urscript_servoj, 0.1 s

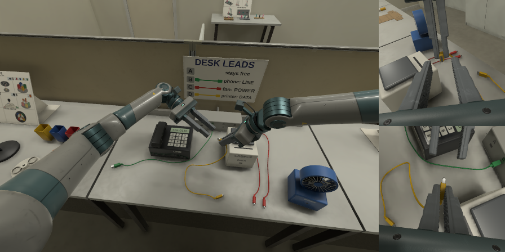R joints 96 41 -115 120 -111 42 28, 571 -82 185, 25 43 -86, 86 -50 0, 8. L joints 58 19 -57 62 -57 88 -87, 606 -21 204, -47 -81 -34, -87 50 0, 35. Torso joints 741. Base. Camera 133 9 719, 69 8 -72, 11 -99 0
servoj([1.6751, 0.7114, -2.0009, 2.0948, -1.9457, 0.7342, 0.4936]) # right
rq_move(240) # right
servoj([1.0047, 0.3323, -0.9976, 1.0853, -0.9870, 1.5272, -1.5125]) # left
rq_move(186) # left
set_torso([0.741])
set_base([0.000, 0.000, 0.0000])

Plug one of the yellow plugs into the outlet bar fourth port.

servoj([1.6744, 0.7117, -2.0008, 2.0956, -1.9466, 0.7347, 0.4945]) # right
rq_move(255) # right
servoj([1.0012, 0.3307, -0.9988, 1.0909, -0.9889, 1.5215, -1.5099]) # left
set_base([0.000, 0.000, 0.0002])
